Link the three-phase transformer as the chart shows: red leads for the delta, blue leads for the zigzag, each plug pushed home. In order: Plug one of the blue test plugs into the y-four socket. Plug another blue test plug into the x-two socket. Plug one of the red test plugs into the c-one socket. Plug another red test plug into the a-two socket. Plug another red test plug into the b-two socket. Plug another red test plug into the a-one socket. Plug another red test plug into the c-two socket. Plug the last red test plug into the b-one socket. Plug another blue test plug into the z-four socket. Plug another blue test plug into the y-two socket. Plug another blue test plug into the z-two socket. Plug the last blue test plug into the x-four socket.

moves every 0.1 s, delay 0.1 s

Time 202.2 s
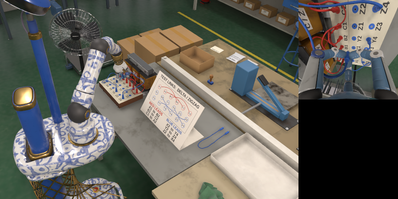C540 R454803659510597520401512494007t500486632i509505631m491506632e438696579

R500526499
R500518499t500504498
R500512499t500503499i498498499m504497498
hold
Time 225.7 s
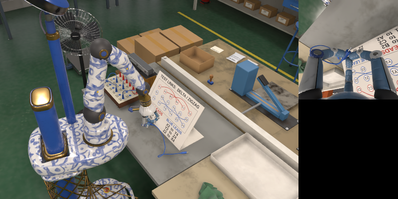C540 R500797550514599499543495590008t500483633i507507631m493507631e448669532

R463502548495455504500
R463505548495455504500
R463507548496456504500
R463508547497456504500
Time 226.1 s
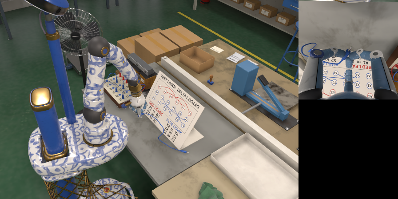C540 R484798569510599499481503598008t500483633i507507631m493507631e445669536

R463510547498456504500e499507527
R463513548498456504500
R463515549498456504500
R464517548499456503500
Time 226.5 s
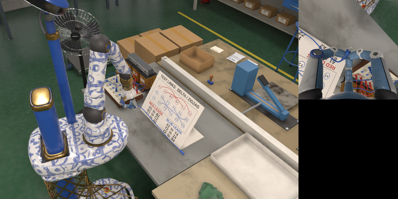C540 R469803588506600499427505568008t500483633i507507631m493507631e445672547

R464520546499456503500
R465523543500459503500
R470526538500465503500
R477526529501473503500
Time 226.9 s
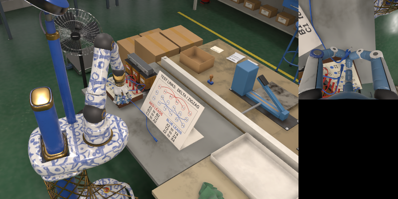C540 R454813608502600499400502509008t500483633i507507631m493507631e447681565

R485524520501482502500
R492518511501490501500
R497512505
R499507501
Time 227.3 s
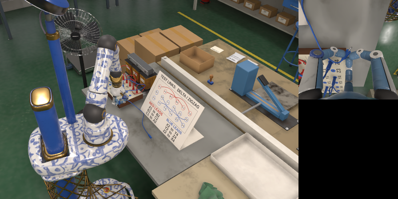C540 R449820614500600499400500491008t500483633i507507631m493507631e449687572

hold
hold
hold
hold
R500503499
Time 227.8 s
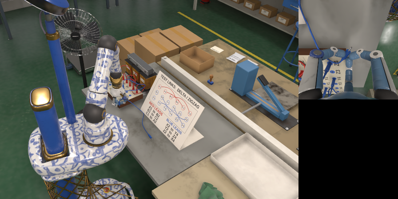C540 R449822614500600500400500492008t500483633i507507631m493507631e449688573

R500507499
R500510499
R500511499
R500511500
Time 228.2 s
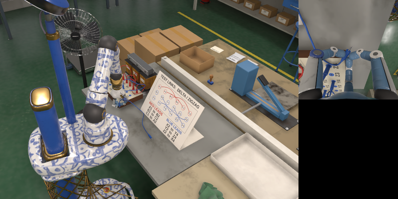C540 R449825613500600500400500492008t500483633i507507631m493506630e449689575

R500510501500499500500
R500507502500493500500
R500506503500487500500
R500504505500482500500i500501500m500497500
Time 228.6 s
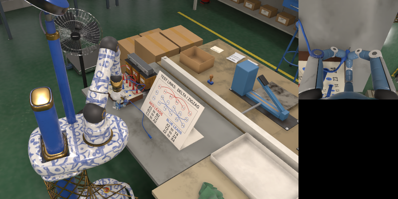C540 R449828614500600500401500485006t500484633i507503629m493507630e450692578

R500502506500481499500t500503497
R499501506500485499500t500504497m500497499
R498500504500491500500t500506497i497499499m503496498
R498498502t500507497i497498499m503496498
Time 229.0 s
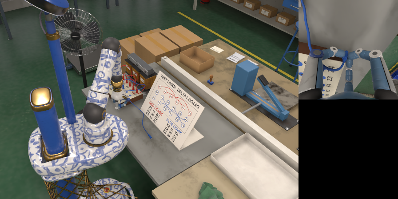C540 R450830615500600500407500464007t500483633i507504630m493507630e452694579

R498496501
R497489499
R498481497t500507496i498499499m503495497e495486487
R498471497m502495498
